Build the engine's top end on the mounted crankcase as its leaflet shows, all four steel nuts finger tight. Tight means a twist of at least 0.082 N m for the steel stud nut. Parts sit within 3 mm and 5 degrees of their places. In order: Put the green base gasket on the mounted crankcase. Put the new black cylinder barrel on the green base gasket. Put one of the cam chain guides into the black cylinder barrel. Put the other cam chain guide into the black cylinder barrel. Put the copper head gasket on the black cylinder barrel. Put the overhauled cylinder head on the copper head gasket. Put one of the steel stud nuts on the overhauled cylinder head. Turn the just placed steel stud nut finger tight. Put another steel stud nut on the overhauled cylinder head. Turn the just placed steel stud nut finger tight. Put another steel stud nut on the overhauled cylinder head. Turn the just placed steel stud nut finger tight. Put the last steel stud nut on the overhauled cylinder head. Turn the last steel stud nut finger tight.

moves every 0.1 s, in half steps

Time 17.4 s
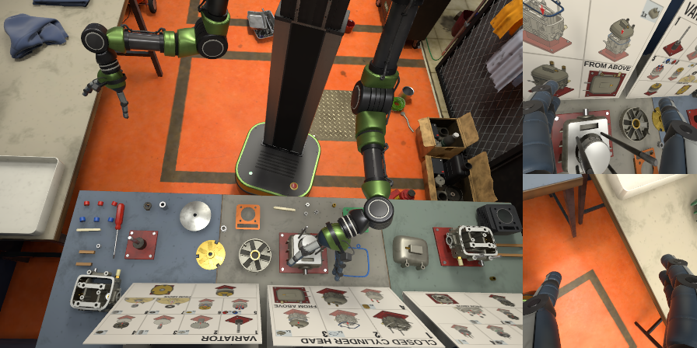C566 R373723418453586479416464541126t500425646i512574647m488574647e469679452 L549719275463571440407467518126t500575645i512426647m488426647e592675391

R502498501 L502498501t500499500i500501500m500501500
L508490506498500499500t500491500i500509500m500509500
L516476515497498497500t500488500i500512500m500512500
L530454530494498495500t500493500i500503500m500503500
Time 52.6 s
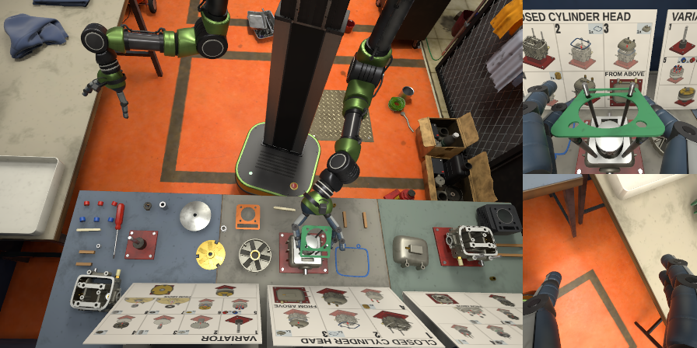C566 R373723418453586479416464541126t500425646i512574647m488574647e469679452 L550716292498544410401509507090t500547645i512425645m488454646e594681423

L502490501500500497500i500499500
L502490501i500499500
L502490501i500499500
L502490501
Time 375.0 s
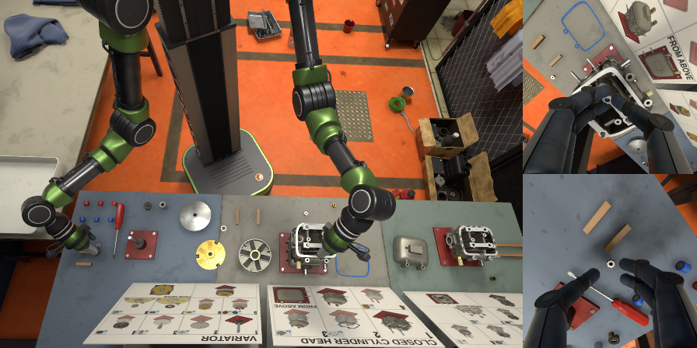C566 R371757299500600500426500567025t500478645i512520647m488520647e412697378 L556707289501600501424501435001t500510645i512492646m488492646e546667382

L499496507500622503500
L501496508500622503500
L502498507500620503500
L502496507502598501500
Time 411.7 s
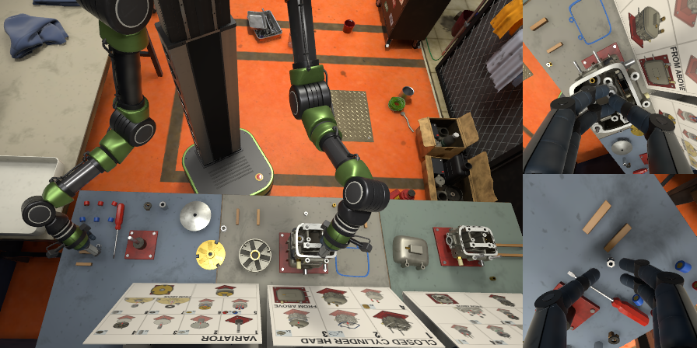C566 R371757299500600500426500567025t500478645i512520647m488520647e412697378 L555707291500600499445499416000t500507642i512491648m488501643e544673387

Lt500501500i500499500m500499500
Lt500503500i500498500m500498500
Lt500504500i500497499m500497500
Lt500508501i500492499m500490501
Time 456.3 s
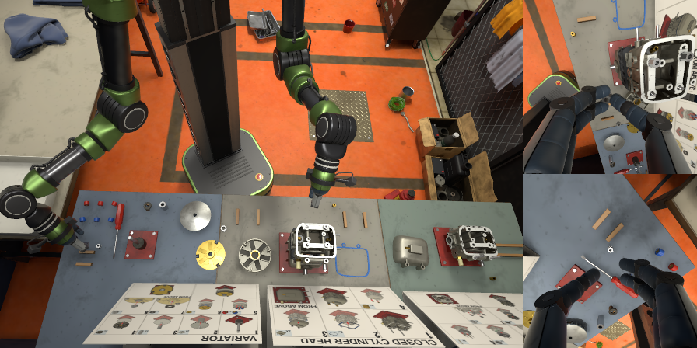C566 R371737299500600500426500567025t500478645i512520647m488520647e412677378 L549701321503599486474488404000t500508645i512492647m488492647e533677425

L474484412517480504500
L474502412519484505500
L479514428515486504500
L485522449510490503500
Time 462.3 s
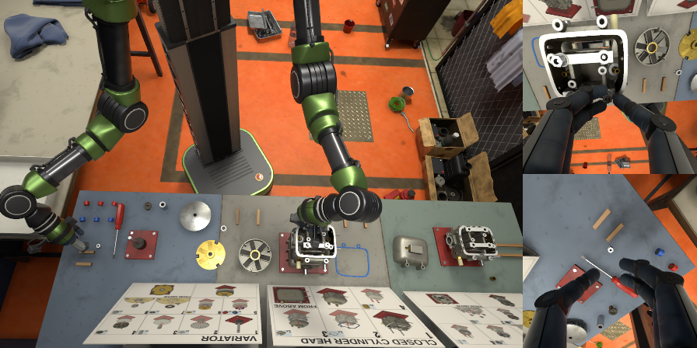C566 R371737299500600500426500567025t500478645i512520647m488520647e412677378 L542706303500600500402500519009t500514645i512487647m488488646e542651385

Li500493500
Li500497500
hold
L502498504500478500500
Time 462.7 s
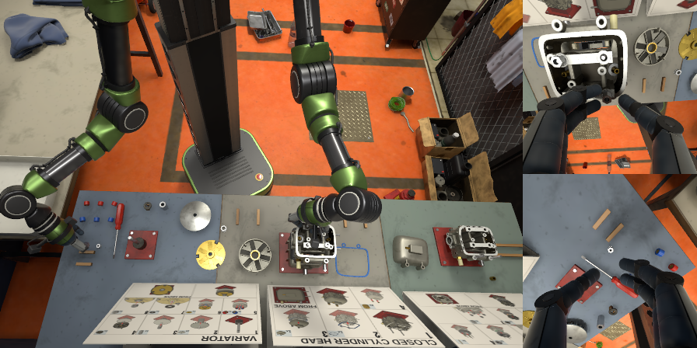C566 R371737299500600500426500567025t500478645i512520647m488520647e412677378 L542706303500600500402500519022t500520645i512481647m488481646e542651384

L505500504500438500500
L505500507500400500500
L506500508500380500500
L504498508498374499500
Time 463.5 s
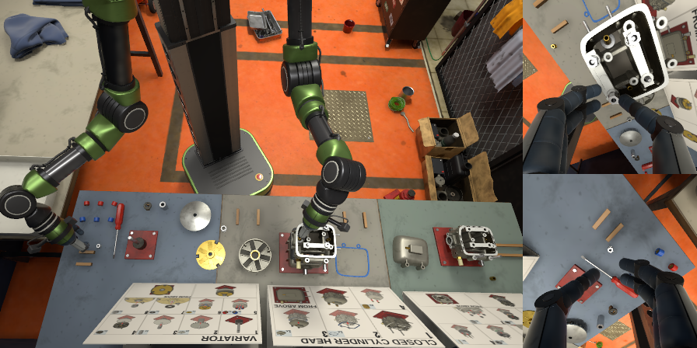C566 R371737299500600500426500567025t500478645i512520647m488520647e412677378 L544707304500600501451501413022t500520645i512481647m488481646e537666402

L502498504497438500500
hold
hold
hold
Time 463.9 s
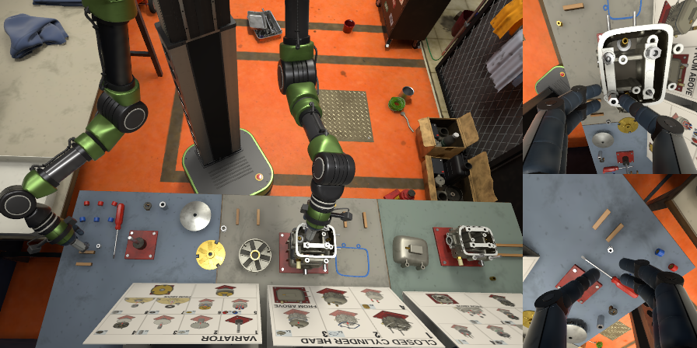C566 R371737299500600500426500567025t500478645i512520647m488520647e412677378 L544707304500600500477500403022t500520645i512481647m488481646e535668405

L500500503
L499500504
L495498512
L492498519
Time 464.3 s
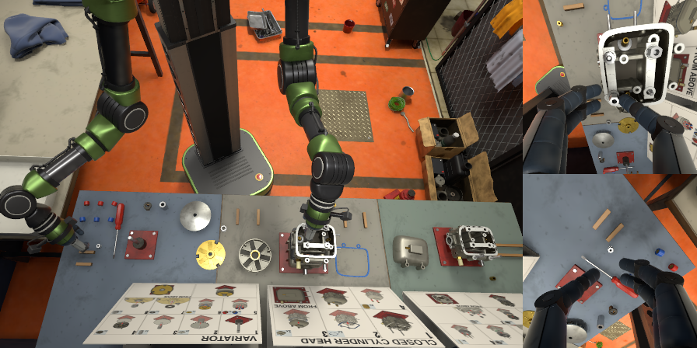C566 R371737299500600500426500567025t500478645i512520647m488520647e412677378 L544707304500600500476500403023t500521646i512481647m488481646e535668405

L491498524
L491500524
L495500522t500496499
L499502520t500494499
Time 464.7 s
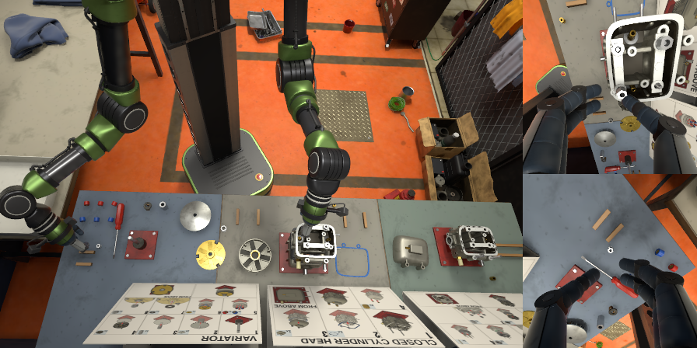C566 R371737299500600500426500567025t500478645i512520647m488520647e412677378 L542707307500600500476500403026t500525646i512481647m488481646e534670408

L503502518t500493499
L506502518t500492498
L512502517501498498500t500492498
L516500515t500492498
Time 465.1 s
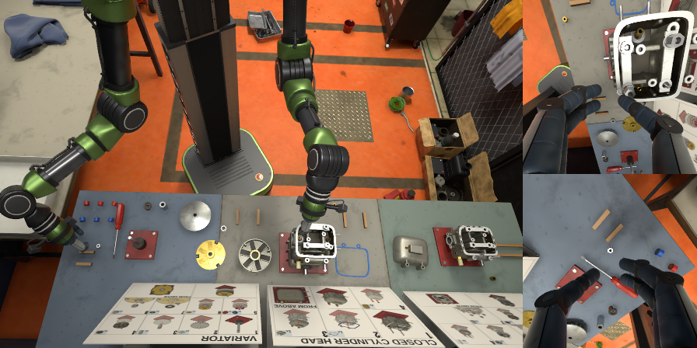C566 R371737299500600500426500567025t500478645i512520647m488520647e412677378 L542707310501600500476500403020t500518645i512481647m488481646e534671410

L518500512500498500500
L522500508t500498500
L520500501t500501500
L518498497t500502501
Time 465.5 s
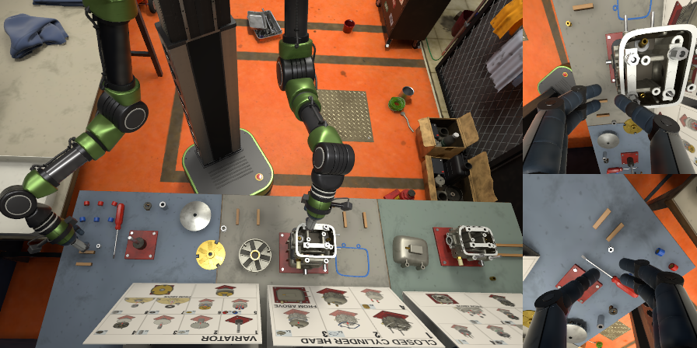C566 R372737299500600500426500567025t500478645i512520647m488520647e413677378 L546707311500600500477500403016t500514644i512481647m488481646e534671411

L515498491t500504501
L510498488t500505501
L504500485t500506501
L500500487t500507502
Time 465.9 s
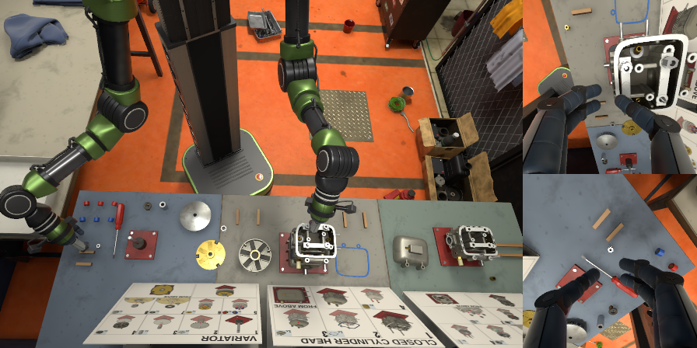C566 R371737299500600500426500567025t500478645i512520647m488520647e412677378 L548707308501600500477500403017t500515644i512481647m488481646e535670409

L496500489t500508502
L492498488t500509502
L488498490t500509502
L484498494t500508502
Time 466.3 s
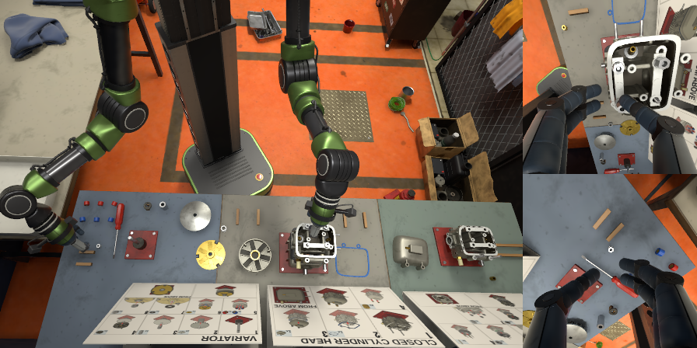C566 R372737299500600500426500567025t500478645i512520647m488520647e412677378 L547707306501600500477500403024t500522646i512481647m488481646e535669407

L483498499
L483496504t500501501
L485496509t500498500
L488498511t500496500
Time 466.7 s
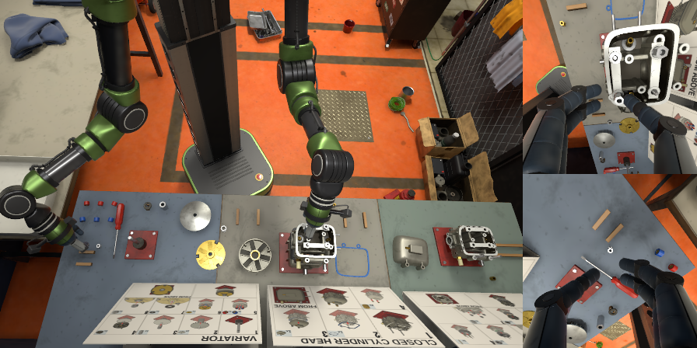C566 R371737299500600500426500568025t500478645i512520647m488520647e412677378 L544706306501600500477500403028t500527647i512481647m488481646e534669407

L490500512t500495499
L491500514t500494499
L493500515t500492498
L494502516t500491498
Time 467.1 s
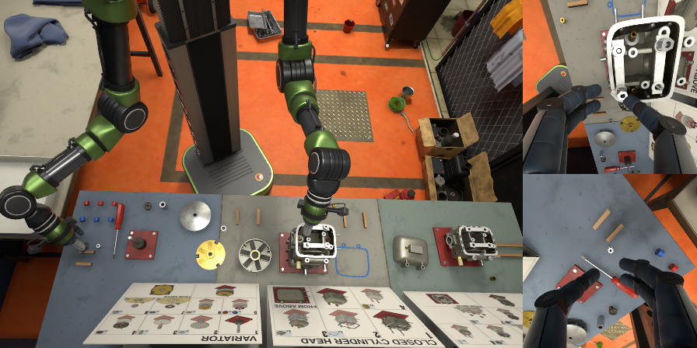C566 R371738298500600500426500567025t500478645i512520647m488520647e412677378 L542707307500600500477500403028t500526647i512481647m488481646e534670408

L499502517t500490497
L506502518t500490497
L512500517t500490497
L516500515t500492498
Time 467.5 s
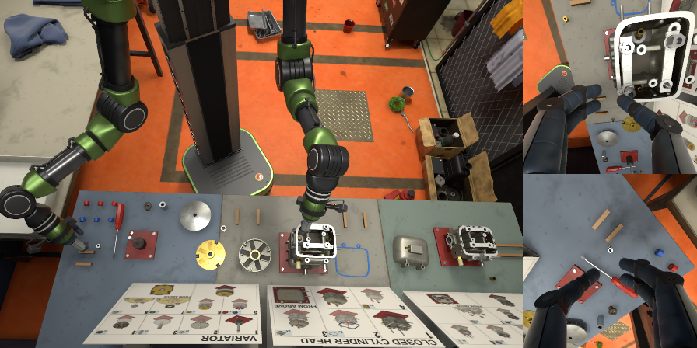C566 R371737299500600500426500567025t500478645i512520647m488520647e412677378 L542707310500600500476500403018t500516644i512481647m488481646e534671410

L518498512
L519500508t500499500
L519498502t500504501
L518498497t500505501
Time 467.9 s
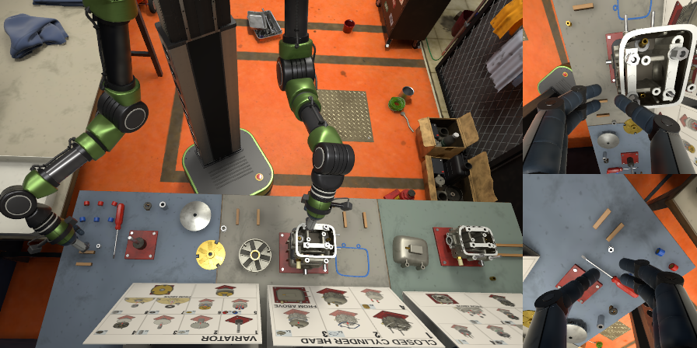C566 R372737299500600500426500567025t500478645i512520647m488520647e413677378 L546707311500600500477500403017t500515644i512481647m488481646e534671411

L515498491t500506501
L510500488t500506502
L506500484t500507502
L500500484
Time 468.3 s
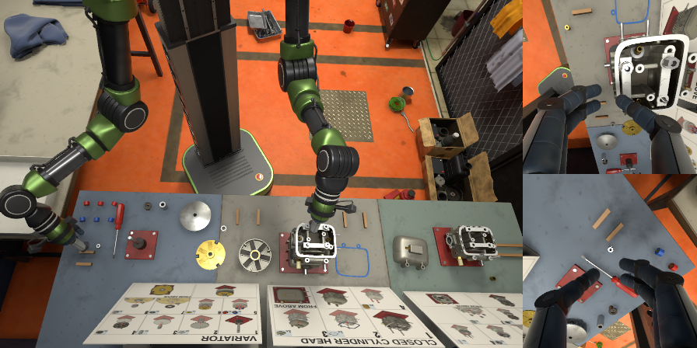C566 R372737299500600500426500567025t500478645i512520647m488520647e412677378 L548707309500600500477500403018t500516644i512481647m488481646e535670409

L496500486t500508502
L490498490
L486498491t500508502
L485496496
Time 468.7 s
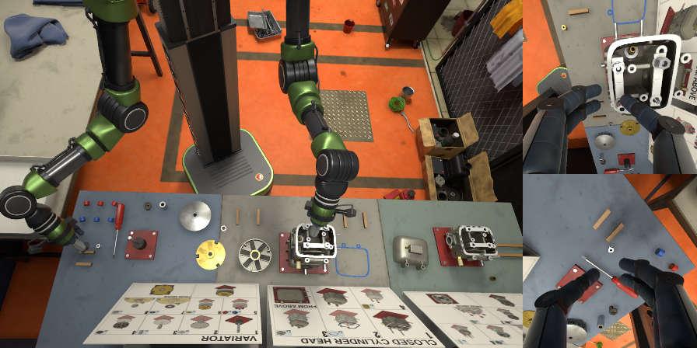C566 R371737298500600500426500567025t500478645i512520647m488520647e412677378 L547707306501600500477500403025t500524646i512481647m488481646e535669407

L484496500t500503501
L485496503t500500501
L485498496t500497500
L488502490t500495499
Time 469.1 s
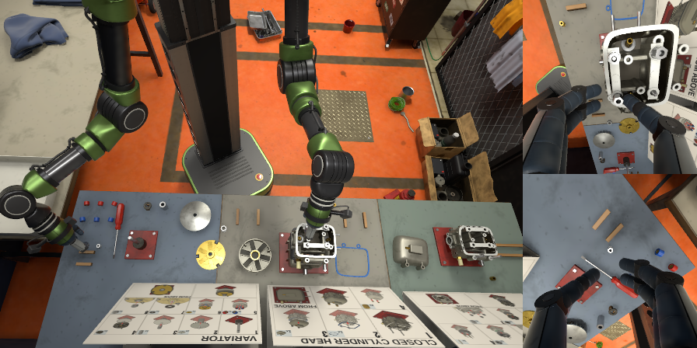C566 R371737299500600500426500568025t500478645i512520647m488520647e412677378 L544707305501600500477500403027t500525647i512481647m488481646e535669406

Lt500495499
L497500495t500496499
hold
hold
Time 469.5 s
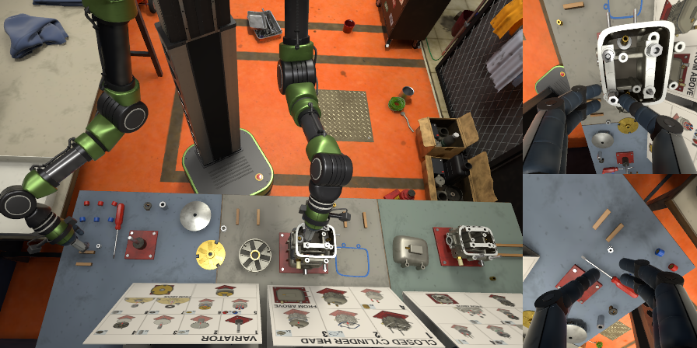C566 R371737299500600500426500567025t500478645i512520647m488520647e412677378 L543707304500600500477500403022t500520646i512481647m488481646e534668405

L500498503
hold
L500498510
L498496519
L495496525
L494498526
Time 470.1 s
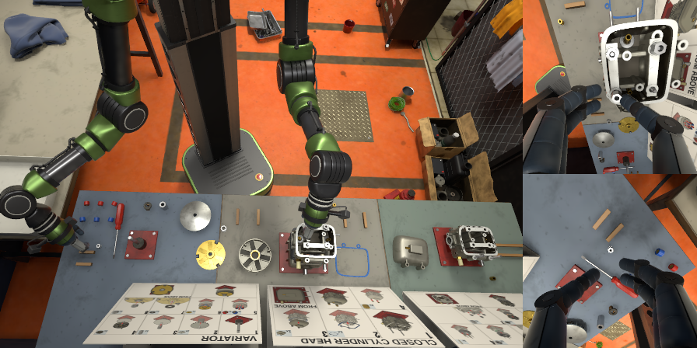C566 R371737299500600500426500567025t500478645i512520647m488520647e412677378 L543707305501600500477500403024t500523646i512481647m488481646e534669407

L495500525t500497499
L499502520t500495498
L503502518t500493498
L506502518
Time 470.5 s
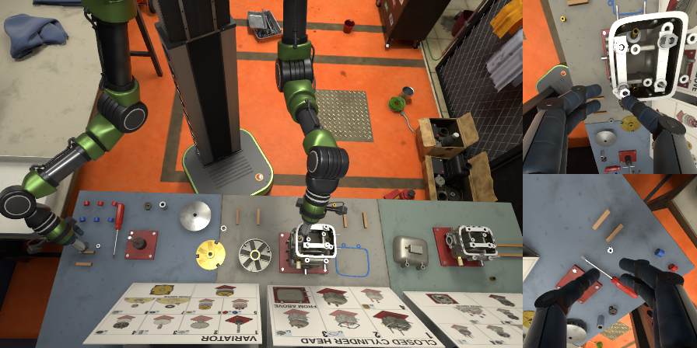C566 R371737299500600500426500568025t500478645i512520647m488520647e412677378 L541707308500600500476500403026t500524646i512481647m488481646e533670409

L512502517t500492498
L516500515t500493498
L520500511
L522500508
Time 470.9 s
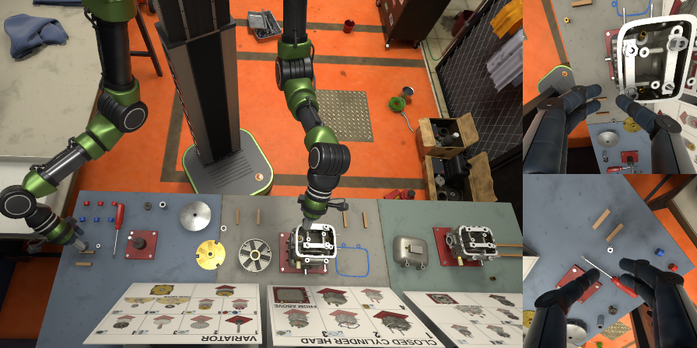C566 R371737299500600500426500567025t500478645i512520647m488520647e413677378 L543707311500600500477500403017t500516644i512481647m488481646e534671411

L522500502t500501500
L519500495t500502501
L513498490t500504501
L509498486t500505502
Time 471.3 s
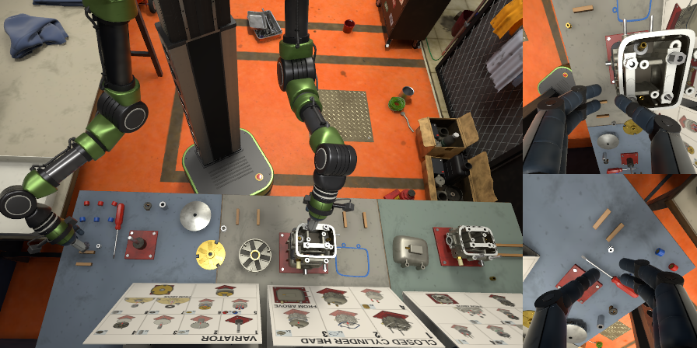C566 R372737299500600500426500567025t500478645i512520647m488520647e412677378 L546707310500600500477500403017t500515644i512481647m488481646e535671410

L504498485t500506502
L500500487t500507502
L495500488t500508502
L490498490t500509502
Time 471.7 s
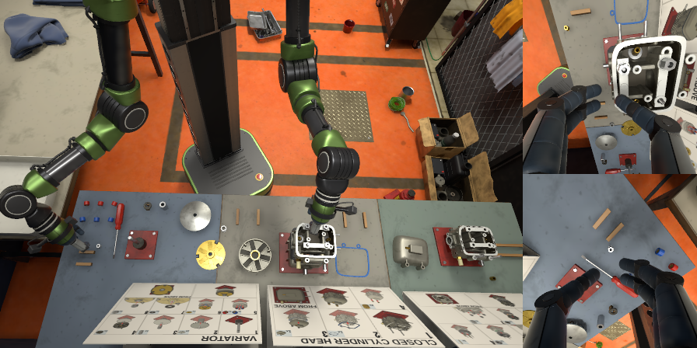C566 R372737299500600500426500567025t500478645i512520647m488520647e412677378 L548707308501600500477500403018t500516644i512481647m488481646e536669408

L486498491t500509503
L484498494t500508502
L480498499
L481496505
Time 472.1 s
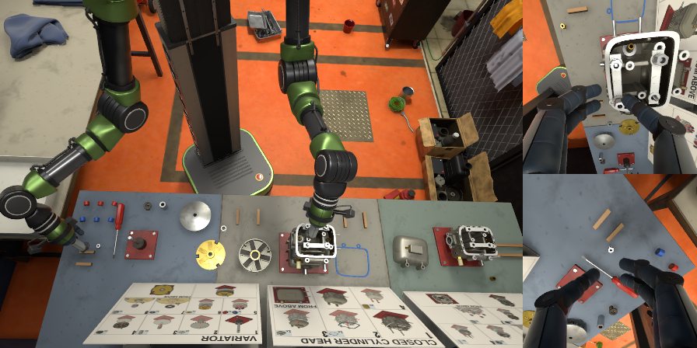C566 R371737298500600500426500567025t500478645i512520647m488520647e412677378 L546707306501600500477500403028t500526647i512481647m488481646e535669406

L485496509t500499500
L488498511t500497500
L490500512t500495499
L491500514t500494499
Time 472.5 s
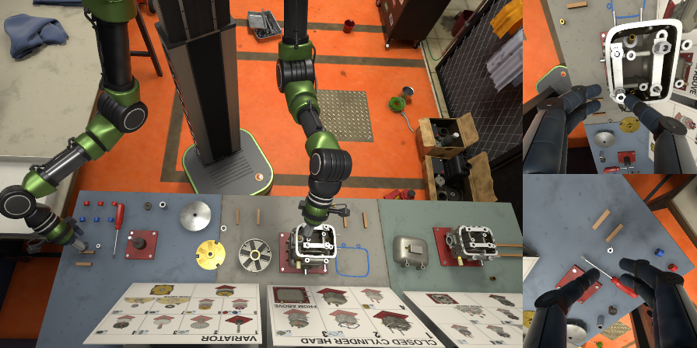C566 R371737299500600500426500568025t500478645i512520647m488520647e412677378 L543707307501600500477500403029t500527647i512481647m488481646e534669407

L494500513t500492498
L497502516t500491498
L502502517t500491498
L506502518t500490498
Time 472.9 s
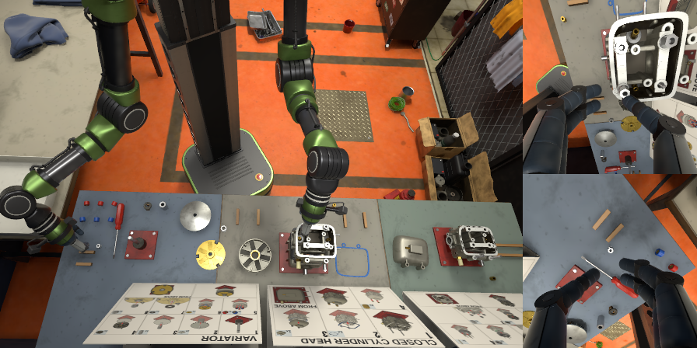C566 R371738299500600500426500567025t500478645i512520647m488520647e412677378 L541707308500600500477500403026t500524647i512481647m488481646e533670409

L512500517
L516500515t500492498
L520498511
L521500506t500499499
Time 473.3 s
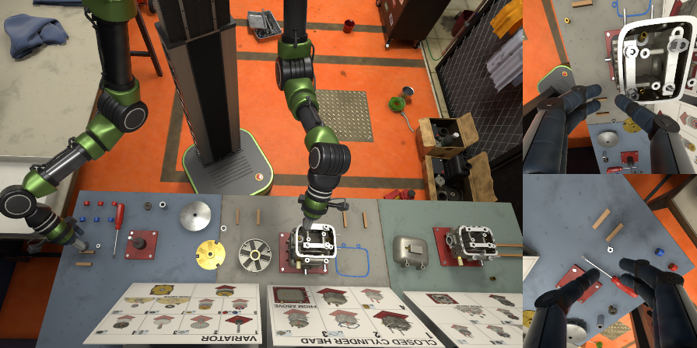C566 R371737299500600500426500567025t500478645i512520647m488520647e413677378 L544707311500600500477500403016t500515644i512481647m488481646e534671411

L519500502t500501500
L517498496t500504501
L513498490t500505501
L510498488t500506501
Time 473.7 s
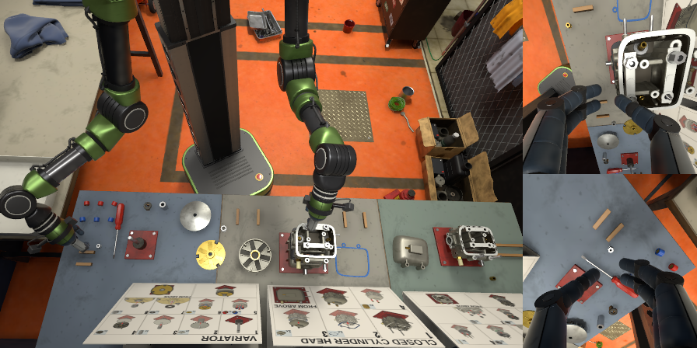C566 R371737299500600500426500567025t500478645i512520647m488520647e412677378 L547707310500600500477500403017t500515644i512481647m488481646e535671410

L504498485t500507502
L500500484t500508502
L496500486t500508502
L490498490t500509502
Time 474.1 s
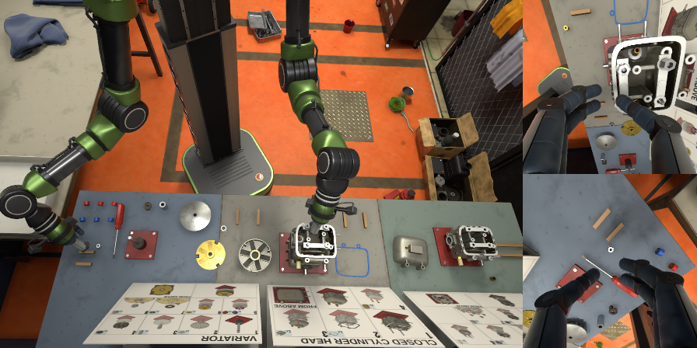C566 R372737299500600500426500567025t500478645i512520647m488520647e412677378 L548707308501600500477500403019t500517644i512481647m488481646e536669408

L485498493t500509502
L483496496t500506502
L482496500
L483496504t500500501
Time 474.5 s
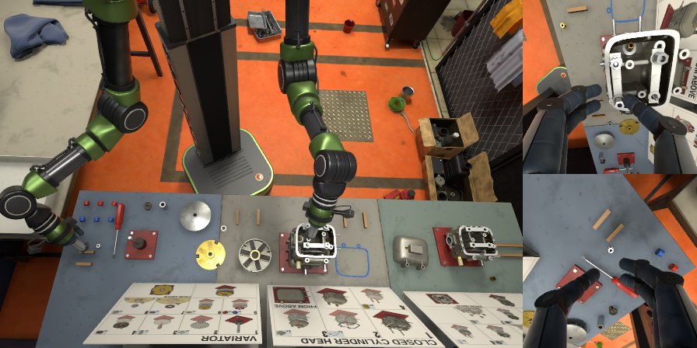C566 R371737298500600500426500567025t500478645i512520647m488520647e412677378 L545707306501600500477500403028t500526647i512481647m488481646e535669406

L485498503t500497500
L487502494t500495499
L489502491t500494499
L494502492
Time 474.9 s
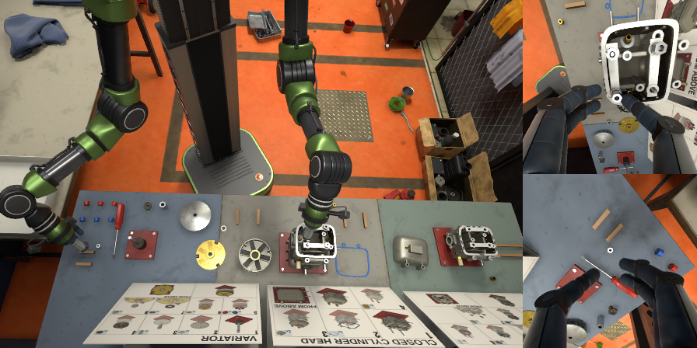C566 R371737299500600500426500567025t500478645i512520647m488520647e412677378 L543707305501600500477500403025t500523647i512481647m488481646e534669406

Lt500497499
hold
hold
hold
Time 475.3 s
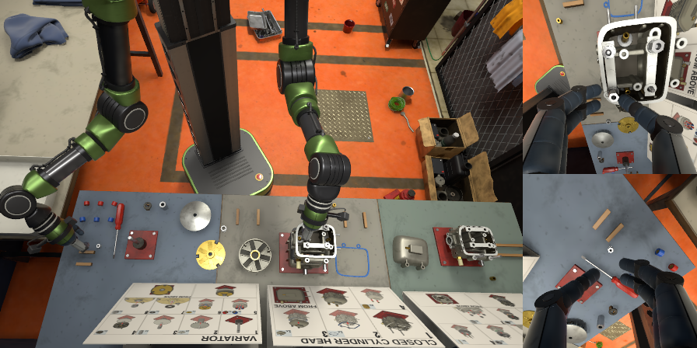C566 R371737299500600500426500567025t500478645i512520647m488520647e412677378 L542707304501600500477500403022t500520646i512481647m488481646e534668405

L501496514
L501494524
L500496528
L500498526
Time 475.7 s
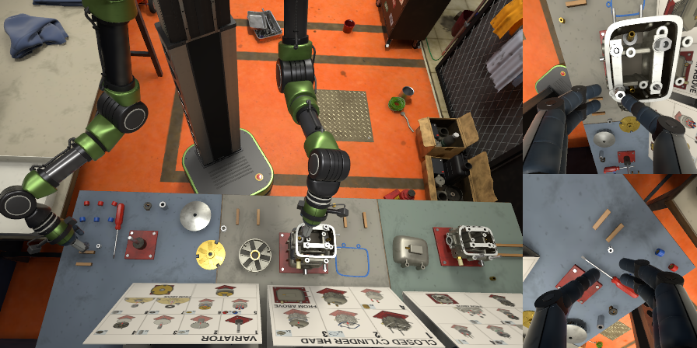C566 R371738299500600500426500567025t500478645i512520647m488520647e412677378 L542707307500600500477500403026t500524647i512481647m488481646e534670407

L501500521t500496499
L505502519t500494498
L509502518t500493498
L514502517t500492498
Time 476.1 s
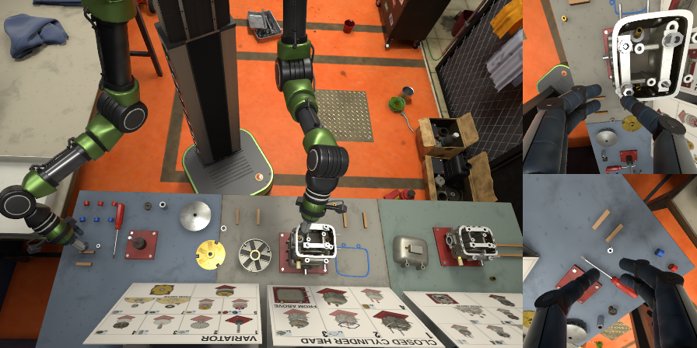C566 R371737299500600500426500568025t500478645i512520647m488520647e412677378 L542707309500600500476500403024t500523646i512481647m488481646e533671410

L519500515t500492498
L522500511
L523500503
L521500499t500501500
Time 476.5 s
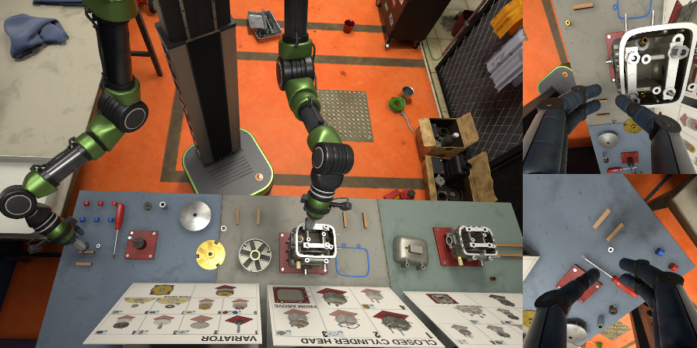C566 R372737299500600500426500567025t500478645i512520647m488520647e413677378 L545707311500600500477500403017t500516644i512481647m488481646e534671411

L516498493t500503501
L512496489t500504501
L506496487t500505502
L501498486t500506502
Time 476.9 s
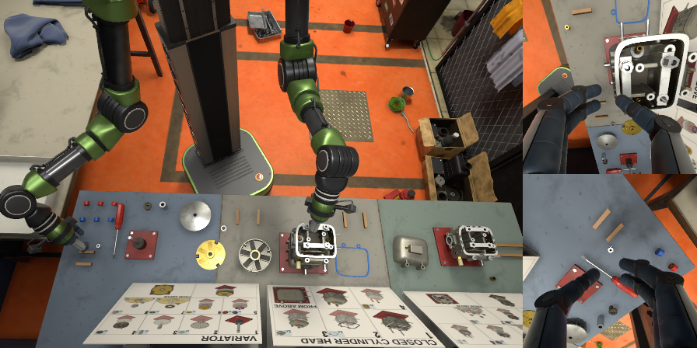C566 R371737299500600500426500567025t500478645i512520647m488520647e412677378 L547707309501600500477500403018t500516644i512481647m488481646e535670409

L497500487t500507502
L495500488t500507502
L490500490t500508502
L485498493
